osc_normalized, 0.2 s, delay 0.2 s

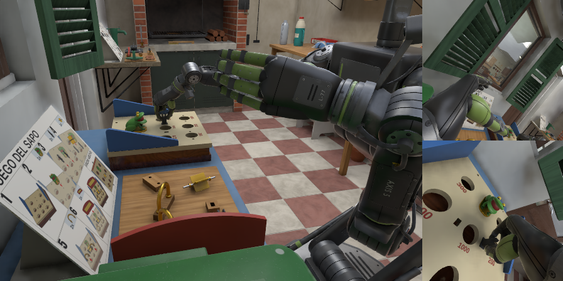R 608 -452 100, 3 -34 -94, 100 -1 3, 6, tips 16 31 124, 16 60 125, 7 45 63, -10 43 56, -22 42 51. L 492 265 430, 19 -98 -5, -94 -17 -29, 96, tips 15 12 123, 21 -106 124, 4 -106 125, -13 -107 122, -28 -104 102. Base. Camera 660 710 518, -19 -89 -41, -98 21 1

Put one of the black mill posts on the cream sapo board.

[0.000, 0.000, 0.000, 0.000, 0.000, 0.000, 0.61, -0.001, -0.037, 0.001, -0.003, 0.042, 0.001, 0.000, -0.010, 0.019, 0.005, -0.015, 0.017, -0.003, -0.006, 0.016, 0.000, 0.000, 0.000, 0.000, 0.000, 0.000, -1.00, 0.000, 0.000, 0.000, 0.000, 0.000, 0.000, 0.000, 0.000, 0.000, 0.000, 0.000, 0.000, 0.000, 0.000, 0.000, 0.000, 0.000, 0.000]
